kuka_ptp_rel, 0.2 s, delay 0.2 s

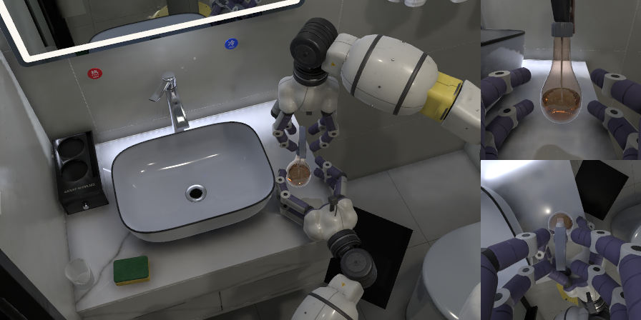R joints 100 6 -95 46 -80 94 -29, 911 -108 919, 0 0 -100, -37 -93 0, 31, tips 29 -29 235, 29 28 235, -29 29 235, -29 -28 235. L joints 30 -7 -55 81 -56 -61 162, 890 -109 756, 100 3 -8, 3 -100 0, 93, tips 29 59 235, 29 -60 234, -29 -60 235, -29 60 235. Torso joints 514. Camera 144 326 2032, 55 -18 -81, -34 -94 -3

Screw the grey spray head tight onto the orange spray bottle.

R: PTP_REL {A1 -0.16, A2 -0.13, A3 -0.05, A4 -0.23, A5 -0.06, A6 -0.11, A7 -0.11}
R: GRIP(31.1)
L: PTP_REL {A1 0.15, A2 -0.11, A3 0.11, A4 -0.41, A5 -0.01, A6 0.21, A7 0.15}
L: GRIP(89.3)
L: SET_thumb({thumb_x 0.0, thumb_y 7.5, thumb_z 2.0})
L: SET_index({index_x 0.0, index_y -11.1, index_z 2.0})
L: SET_middle({middle_x 0.0, middle_y -11.0, middle_z 2.0})
L: SET_ring({ring_x 0.0, ring_y 11.1, ring_z 2.0})
